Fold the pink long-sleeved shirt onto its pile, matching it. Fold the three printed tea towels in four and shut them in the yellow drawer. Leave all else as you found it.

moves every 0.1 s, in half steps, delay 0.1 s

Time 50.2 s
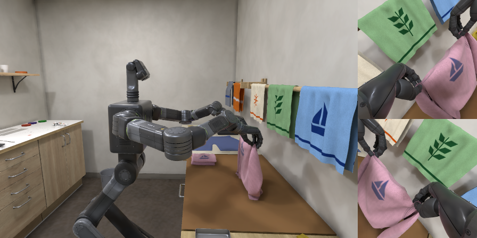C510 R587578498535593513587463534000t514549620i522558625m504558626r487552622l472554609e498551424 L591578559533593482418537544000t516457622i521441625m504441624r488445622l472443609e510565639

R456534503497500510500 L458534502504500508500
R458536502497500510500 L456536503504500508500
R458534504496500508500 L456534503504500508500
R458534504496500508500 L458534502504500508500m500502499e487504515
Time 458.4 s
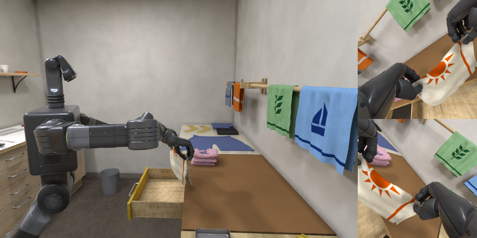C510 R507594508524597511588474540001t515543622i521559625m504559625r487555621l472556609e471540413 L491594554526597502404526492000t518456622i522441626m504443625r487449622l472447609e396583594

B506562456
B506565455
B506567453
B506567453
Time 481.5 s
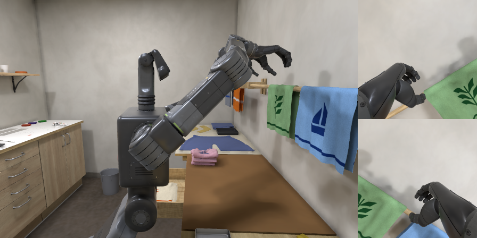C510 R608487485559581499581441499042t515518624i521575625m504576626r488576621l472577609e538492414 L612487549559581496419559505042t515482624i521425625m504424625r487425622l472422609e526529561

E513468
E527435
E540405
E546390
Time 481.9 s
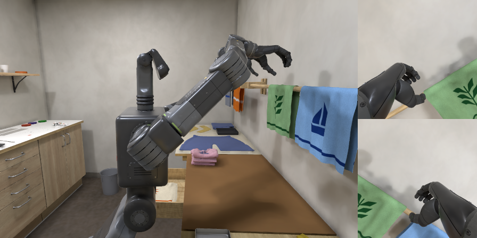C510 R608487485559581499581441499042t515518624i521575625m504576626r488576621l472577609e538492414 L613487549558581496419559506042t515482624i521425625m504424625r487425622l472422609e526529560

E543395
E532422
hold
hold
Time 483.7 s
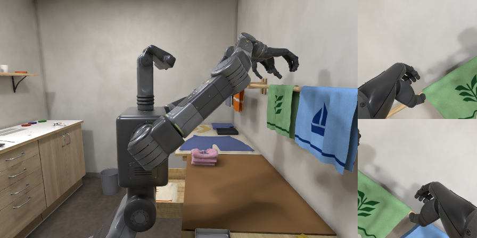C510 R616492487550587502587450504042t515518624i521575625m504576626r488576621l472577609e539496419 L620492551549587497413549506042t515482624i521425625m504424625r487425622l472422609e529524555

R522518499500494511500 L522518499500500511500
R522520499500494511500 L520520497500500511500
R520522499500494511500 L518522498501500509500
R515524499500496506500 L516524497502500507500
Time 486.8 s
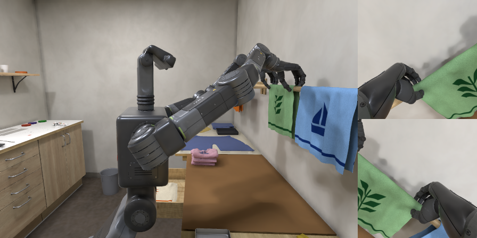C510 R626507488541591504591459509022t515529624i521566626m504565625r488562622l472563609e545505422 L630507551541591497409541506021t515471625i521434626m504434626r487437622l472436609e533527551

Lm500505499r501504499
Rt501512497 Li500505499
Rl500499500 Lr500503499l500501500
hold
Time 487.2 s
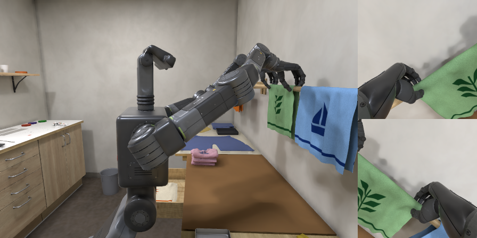C510 R626507488541591504591459509021t515529624i521566626m504565625r487561622l472562609e545505422 L630507551541591497409541506021t515470625i521434626m504435626r487438623l472439609e533527551

Lt500491498m500505498r500503499
hold
hold
hold
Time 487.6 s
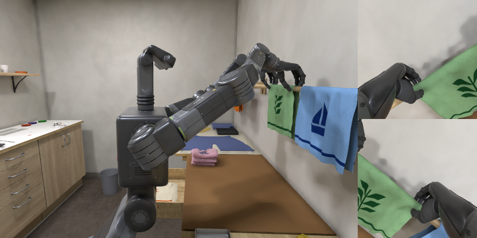C510 R626507488541591504591459509021t515529624i521566626m504565625r487561622l472561609e545505422 L630507551541591497409541506020t515470625i521435626m504435626r487438622l472440609e533527551

hold
hold
hold
hold
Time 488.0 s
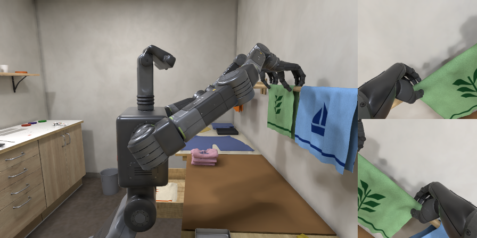C510 R626507488541591504591459509021t515529624i521566626m504565625r487561622l472561609e545505422 L630507551541591497409541506020t515470625i521435626m504435626r487438622l472440609e533527551

hold
hold
R497496497 L497498497
R495494496 L496496499
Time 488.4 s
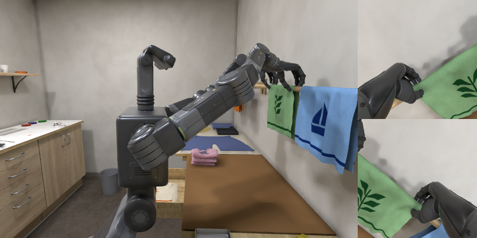C510 R626507488541591504591459509021t515529624i521566626m504565625r487561622l472561609e545505422 L630507551541591497409541506020t515470625i521435626m504435626r487438622l472440609e533527551

R493492495 L494492498
R493490495
R493490495t500512497i500492498 L492490497l500501500
R495492496 Li499505499
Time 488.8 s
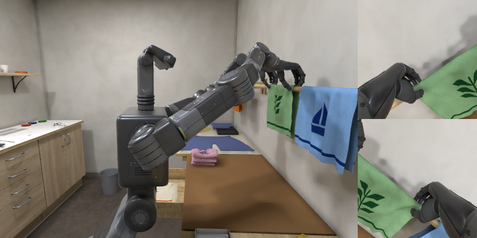C510 R625506488540591504591459509019t516530624i521565626m504564625r488560622l472561609e544504422 L629506551541591497409541506019t515469625i521435626m504436626r487439622l472440609e533526551

R495494496t500511497m500497499r500498500 L494492498m500505499r500502499
R497496497t500506499i500495499m500498500l500499500 Lt501494498
Rt500504499 L499496497t501494498i500504499m500504499
R500498496t500503499i500496499r500499500 L499496497t501494498i500504499m501504499l500501500
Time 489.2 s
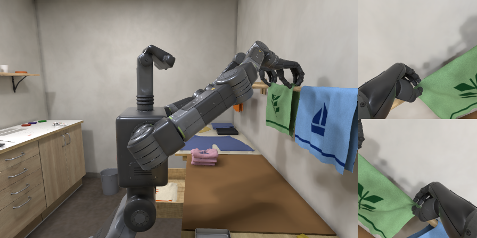C510 R624505488541591504591459509009t516537623i521561625m504561625r488558622l472560609e544504422 L629505551541591497409541506008t516462623i521439625m504438625r487441621l473441609e533525551

R499498497t500505499i500495499m500498500r500498500l500499500 L497496497t501494499
R499496497t500506498 L497496497t500495499i500503499
R497496497t500507498i500495499l500499500 L497496497i500503499m500504499l500501500
Rm500498500r500499500l500498500 L497496497t500496499i500504499
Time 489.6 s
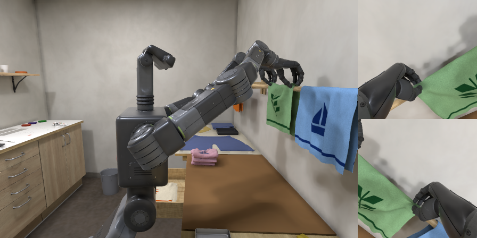C510 R624504488540591504591459509005t516539622i521558625m504560625r488557622l472559609e544504423 L628504552541591497409541506003t516458622i521441624m505440625r487441621l473442609e533525551

Ri500497499 L497496497l500501500
R497496497t500504499r500499500 L495494496m500503499l500501500
Rt500505499i499496499r500499500 Lt500495498m500504499l500501500
R495496496 L495494496l500501500
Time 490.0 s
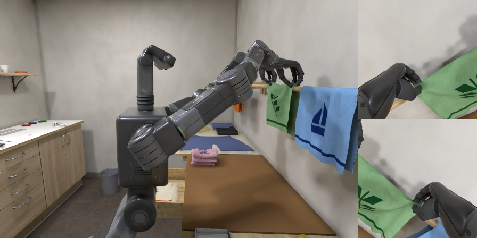C510 R624504488541591504591459509003t516541622i521557624m504560625r488556622l472557609e544504422 L628504551541591497409541506001t516458622i521442624m504442625r487441621l473443609e533525551

R495494496m501497499r500499500l500499500 L496494499i500504499l500501500
Rt500505499i500496499r500498500 L496492499
R495494496t500505498l500498500
R495494496i500495499m500497499 L495492496
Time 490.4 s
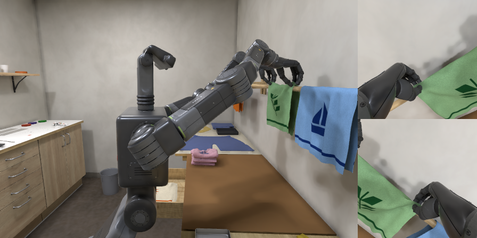C510 R624503488540591504591459509001t516541623i521557625m504558625r488554622l472556609e543503423 L628503552541591497409541506000t516458622i521442625m504443625r487441621l473444609e533524551

R495494496t500506498
R495492496 L493492495
R492490497r500499500 L493490495
R492490497i500495498l500499500 L492488497
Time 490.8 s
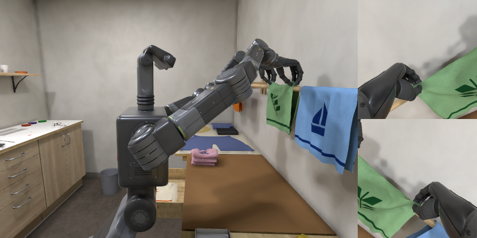C510 R624503488540591504591459509000t516541623i521556625m504557625r488553622l472555609e543503423 L628503551540591497409541506000t516458622i521443625m504443625r487441621l473444609e533524550

R493492495m500498499 L494490498
hold
hold
R497498497
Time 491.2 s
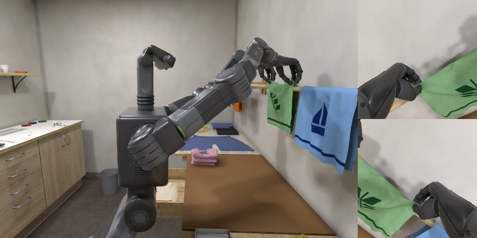C510 R623502488541591504591459509000t516541623i521556625m504557625r488553622l472554609e543502423 L627502552541591497409541506000t516458622i521443625m504443625r487441621l473444609e532523550

hold
hold
hold
R497498497
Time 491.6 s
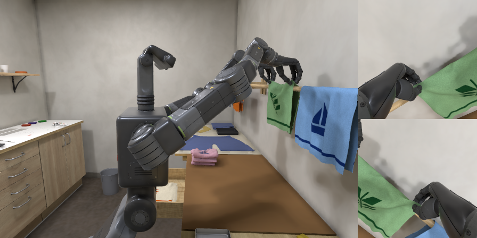C510 R623502488540591504591459509000t516541623i521556625m504557624r488553622l472554609e543502423 L627502552541591497409541506000t516458622i521443625m504443625r487441621l473444609e532523550

hold
hold
hold
hold
hold
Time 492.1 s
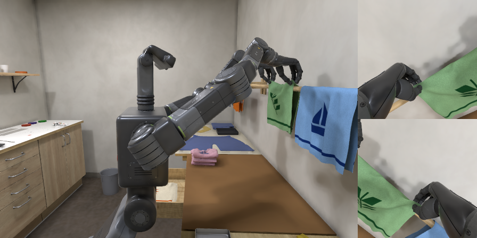C510 R623502488541591504591459509000t516541623i521556625m504557624r488553622l472554609e543502423 L627502552541591497409541506000t516458622i521443625m504443625r487441621l473444609e532523550

hold
R495490496501500498500t500508497i500494498m500497499 L495490496501500498500t501493498i500504499m500503499
R495482496501498496500t500510496i500493497 L495482496500500496500t501491497i500505498
R492474497500498494500 L492472497500500494500r500501500l500501500
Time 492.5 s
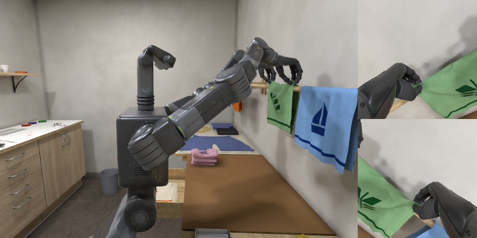C510 R623501488541591504591459509000t516542623i521556625m504557624r488553622l472554609e543502423 L627501552541591497409541506000t516458622i521443625m504443625r487441621l473444609e532523550

R491470497501498492500e491486501 L491468497498500493500t501491497i499506498m500504499
R490462498502498490500e486482503 L491462497499500491500m500504498
R488456498502498490500 L488456498500500489500
R486452497502498488500 L486452497500500487500t501490496i500507498r500501500l500501500
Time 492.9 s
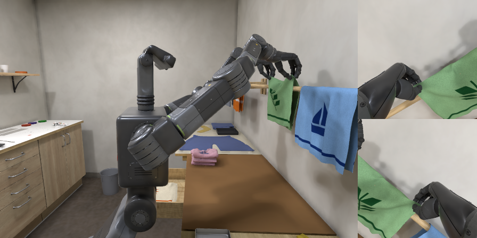C510 R622495488546589505588454510000t516542622i522557625m504557625r488553622l472554609e541500422 L626495552546589497411546505000t516457622i521442625m504443625r487442621l473445609e532521550

R484450498502496488500 L484448498500500487500
R484448496501496485500 L484448498499498485500
R484448496501498485500 L482446498499500485500
R481448495502500484500 L482448498499500485500r500501500
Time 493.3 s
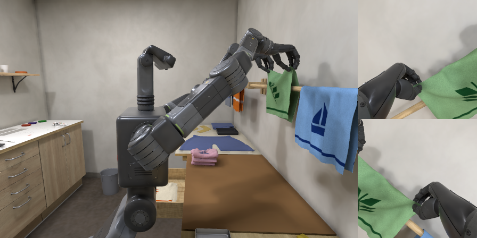C510 R620486488553585507584447511000t517542622i522557625m504557625r488553622l472554609e539497422 L624486552553585497416553505000t516457622i521443625m504443625r487443621l473446609e531518550

R477446498504500484500 L479446499499500485500
R477448498502500484500 L477446498500500483500
R475446497502500484500 L475444497500500483500
R473448499502500484500 L474446497498500482500r500501500
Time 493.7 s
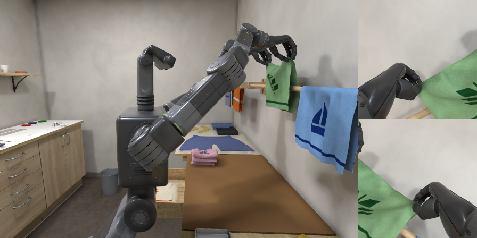C510 R617476488561579508578438510000t517542622i522557625m504557625r488553622l472554609e536494421 L621476552562579496422562505000t516457622i521443625m504443625r487444621l473446609e529517551

R472450496504500484500 L473450499497500484500e486494514
R471454498504500484500 L471454498499500485500
R471456498502500484500 L468456499500500483500
R467460498502500484500 L467458498500500483500r500501500
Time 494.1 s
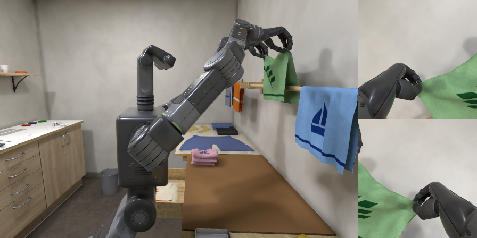C510 R613467489569572509571430509000t517542622i522557625m504557625r488553622l472554609e534490419 L617467552570572496428570504000t516457622i521443625m504443625r487445621l473446609e527515553

R465464498502500484500e487480484 L464462500499500485500
R460466498503500486500 L460464498499500487500
R454466498503500486500 L456466499499500487500
R449470498503500486500 L451470499499500487500r500501500
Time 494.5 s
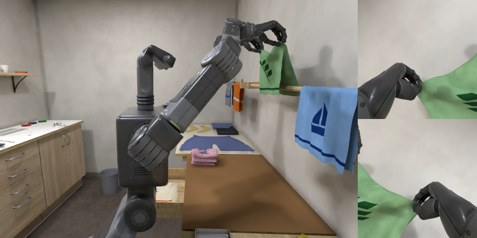C510 R606460489576564510564423508000t516542622i522557625m504557625r488553622l472554609e532487416 L610459552577564495436577504000t516457622i521443625m504443625r487446621l473446609e525517556

R447474500501500485500 L446474502499500487500
R446482502500500487500 L445482499500502487500
R447490500502500490500 L447490500500500489500
R451498499501500492500 L451498499501500492500r500501500
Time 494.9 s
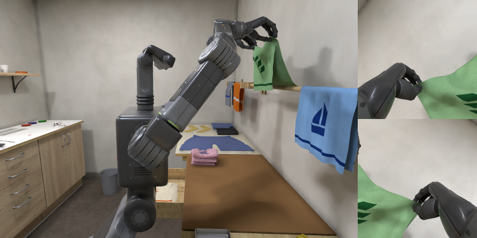C510 R597455490581557511557418507000t516542622i522557625m504557625r488553622l472554609e529484413 L601455553582557495443582503000t516457622i521443625m504443625r487447621l473446609e523520561

R456506499e488488485 L456506499500500494500
R461510496501500496500e490488488 L460510498
R465512498 L467512498499502497500
R471514498501500498500 L470510500r500501500
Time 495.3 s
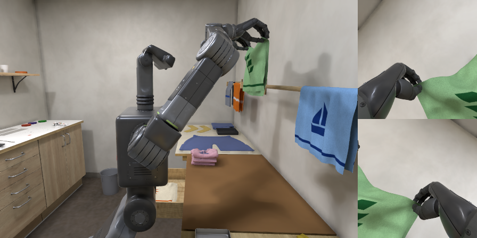C510 R589456490584554511553416507000t516542622i522557625m504557625r488553622l472554609e528481409 L593457554584554495446584503000t516457622i521442625m504443625r487447621l473446609e520525566

R477510498 L477510498501500498500
R486506497 L486506497
hold
Lr500501500
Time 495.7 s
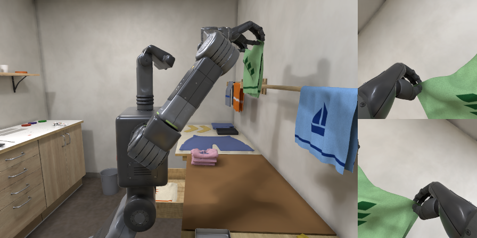C510 R586459490584553511553415507000t516542622i522557625m504557625r488553622l472554609e527481408 L590459554585553495447585503000t516457622i521442625m504443625r487448621l473446609e518528568

hold
hold
hold
hold
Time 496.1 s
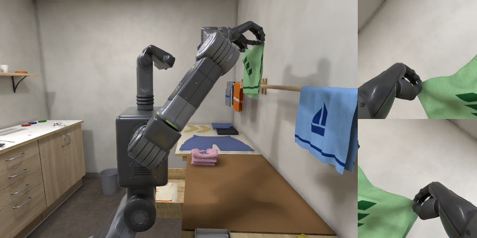C510 R586459490584553511553415507000t516542622i522557625m504557625r488553622l472554609e527481408 L590459554585553495447585503000t516457622i521442625m504443625r487449621l473446609e518528568

hold
hold
R497498497501500498500
hold
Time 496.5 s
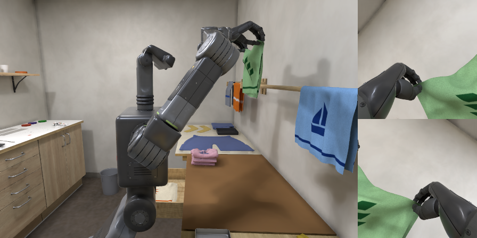C510 R586459490584553511553415507000t516542622i522557625m504557625r488553622l472554609e527481408 L590459554585553495447585503000t516457622i521442625m504443625r487449621l473446609e518528568

hold
hold
hold
hold
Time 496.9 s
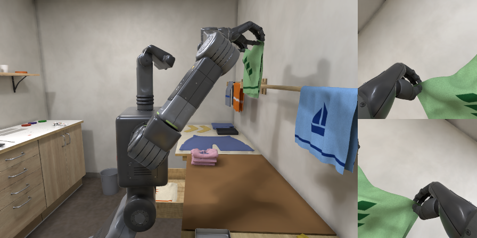C510 R586459490584553511552415507000t516542622i522557625m504557625r488553622l472554609e527481408 L590459554585553495447585503000t516457622i521442625m504443625r487449621l473446609e518528568

B493499505
B480497514
B465494525
B453491533
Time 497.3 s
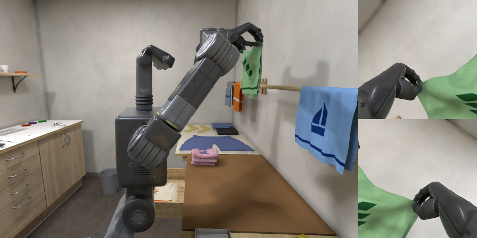C510 R583460492583554513553416508000t516542622i522557625m504557625r488553622l472554609e525481408 L585460556584554497446584502000t516457622i521442625m504443625r487449621l473446609e513528568

B446490538
B442489540
B444489539
R516504499 B450490535
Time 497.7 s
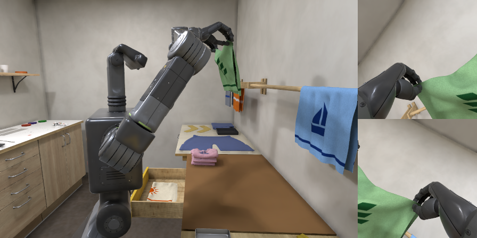C510 R550458496582552522550415514000t517542622i522557625m504557625r488553622l472554609e508481407 L546458560585552507448585496000t516457622i521442625m504443625r487449621l473446609e480528566

B460493529
B473495520
B486498510
hold
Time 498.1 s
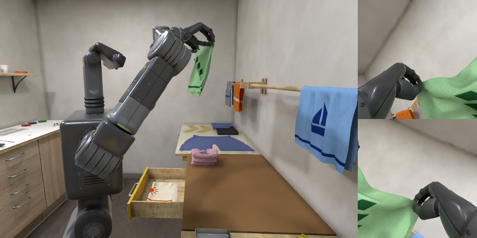C510 R533458498580552528550415517000t517542622i522557625m504557625r488553622l472554609e495481406 L524458561584553513448585492000t516457622i521442625m504443625r487449621l473446609e454528561

hold
hold
hold
hold
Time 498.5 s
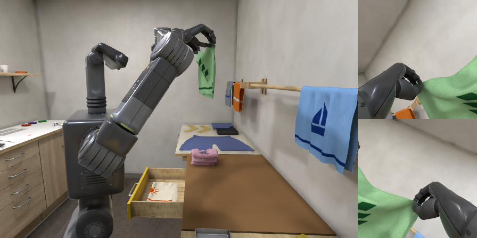C510 R536459499580553528550415518000t517542622i522557625m504557625r488553622l472554609e495481406 L526459562584553513447584492000t516457622i521442625m504443625r487449621l473446609e452528561

hold
hold
hold
hold
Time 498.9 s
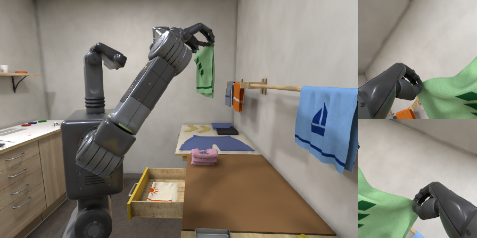C510 R534458498580553528550415517000t517542622i522557625m504557625r488553622l472554609e495481405 L524458561584553513448585492000t516457622i521442625m504443625r487449621l473446609e452528561

hold
hold
hold
hold
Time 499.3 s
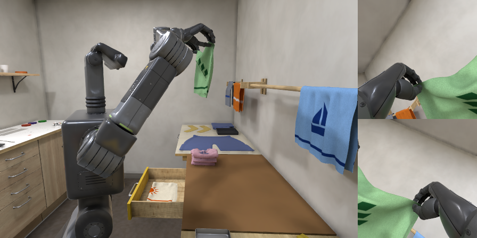C510 R534459499580553528550415517000t517542622i522557625m504557625r488553622l472554609e495481405 L525459562584553513447585492000t516457622i521442625m504443625r487449621l473446609e452528561

hold
hold
E495512
E484538
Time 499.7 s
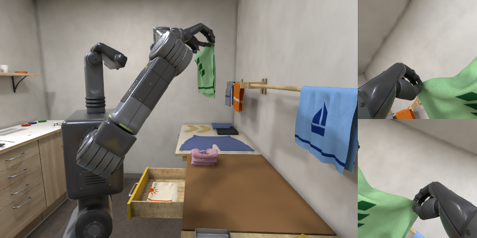C510 R534459498580553528550415517000t517542622i522557625m504557625r488553622l472554609e495481405 L525459561584553513447585492000t516457622i521442625m504443625r487449621l473446609e452528561

E470572
E459600
E454611
E458601
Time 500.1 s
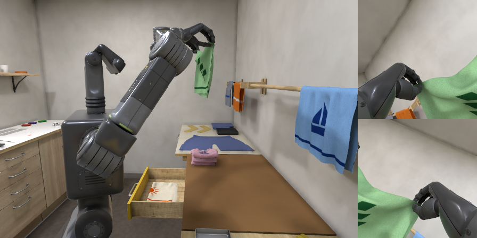C510 R534459498580553528550415517000t517542622i522557625m504557625r488553622l472554609e495481405 L525459561584553513447585492000t516457622i521442625m504443625r487449621l473446609e452528561

E470571
hold
hold
hold
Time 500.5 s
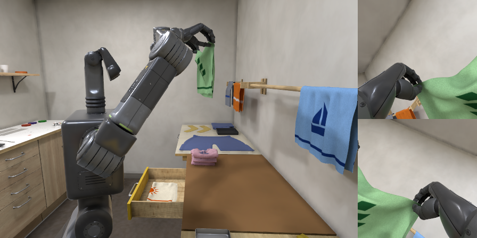C510 R534459498580553528550415517000t517542622i522557625m504557625r488553622l472554609e495481405 L525459561584553513447585492000t516457622i521442625m504443625r487449621l473446609e452528561

hold
hold
hold
hold
